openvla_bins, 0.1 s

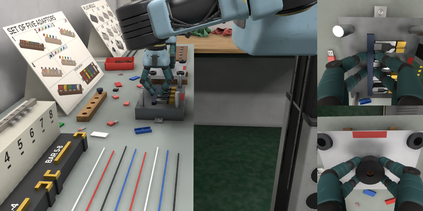R 38 -167 1234, 3 92 38, -11 38 -92, 31, tips 19 -23 130, 19 24 131, -19 24 130, -19 -24 130. L -5 -50 1002, 2 92 38, 99 2 -10, 11, tips 19 15 129, 19 -12 129, -19 -12 129, -19 13 129. Base. Camera 392, -2 -92 -39

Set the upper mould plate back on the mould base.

128 128 128 128 128 128 36 128 128 128 128 128 128 128 128 128 128 128 128 128 123 126 128 128 128 0 128 135 131 128 118 132 128 118 132 128 138 132 128 128 128
